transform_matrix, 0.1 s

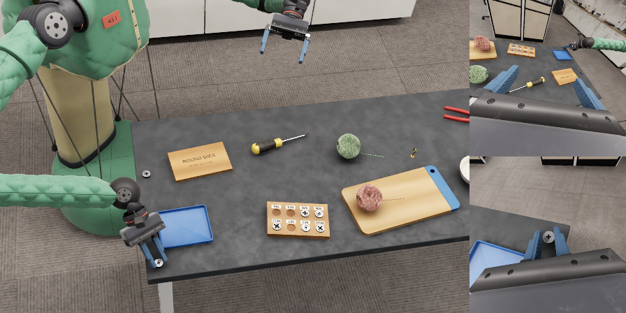R 730 -539 25, 72 -24 -65, -32 -95 0, 24. L 677 140 259, 32 -88 -34, -93 -36 7, 110. Camera 1342 -1195 1611, -32 53 -78, 82 57 5
right matrix: 0.614 -0.316 0.723 0.730 -0.202 -0.949 -0.243 -0.539 0.763 0.004 -0.647 0.025; gripper: 0.024
left matrix: 0.189 -0.929 0.319 0.677 -0.297 -0.364 -0.883 0.140 0.936 0.072 -0.344 0.259; gripper: 0.110

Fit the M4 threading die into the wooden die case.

right matrix: 0.623 -0.274 0.732 0.740 -0.175 -0.962 -0.210 -0.518 0.762 0.003 -0.648 0.045; gripper: 0.000
left matrix: 0.188 -0.929 0.320 0.677 -0.296 -0.364 -0.883 0.140 0.937 0.072 -0.343 0.260
